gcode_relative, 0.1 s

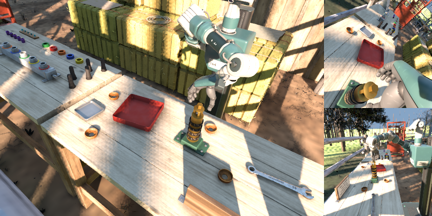R 517 95 234, -1 1 -100, -8 -100 -1, 64, tips 15 7 124, 21 87 126, 4 86 126, -12 87 122, -27 89 109. Base. Camera 1125 300 731, -65 -40 -65, -56 83 5

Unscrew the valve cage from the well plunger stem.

G91 G1 X1.6 Y1.4 Z-7.8 A0.0 B0.0 C0.0 S54.9
